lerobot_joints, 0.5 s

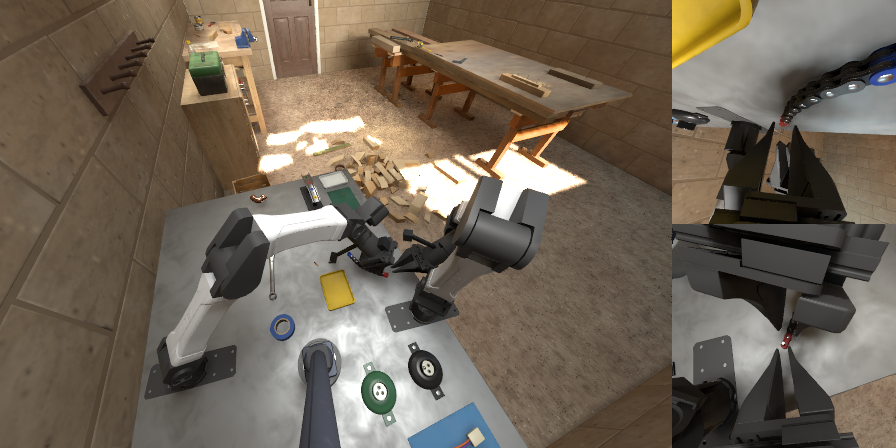R joints -43 -7 149 66 60 42, 182 -262 45, 5 64 -77, 100 -6 1, 12. L joints 68 44 70 37 55 -46, 197 -221 28, -39 -57 -72, 84 -54 -2, 24. Camera -86 -18 640, 62 -15 -77, -23 -97 0
{"right_j1.pos": -43.4, "right_j2.pos": -7.1, "right_j3.pos": 148.6, "right_j4.pos": 66.2, "right_j5.pos": 59.9, "right_j6.pos": 42.4, "right_grip.pos": 16, "left_j1.pos": 67.5, "left_j2.pos": 44.3, "left_j3.pos": 70.4, "left_j4.pos": 37.4, "left_j5.pos": 54.8, "left_j6.pos": -45.6, "left_grip.pos": 32}

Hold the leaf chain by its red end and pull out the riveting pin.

{"right_j1.pos": -43.4, "right_j2.pos": -7.1, "right_j3.pos": 148.6, "right_j4.pos": 66.2, "right_j5.pos": 59.9, "right_j6.pos": 42.4, "right_grip.pos": 16, "left_j1.pos": 67.5, "left_j2.pos": 45.7, "left_j3.pos": 70.5, "left_j4.pos": 36.4, "left_j5.pos": 55.4, "left_j6.pos": -46.5, "left_grip.pos": 26}
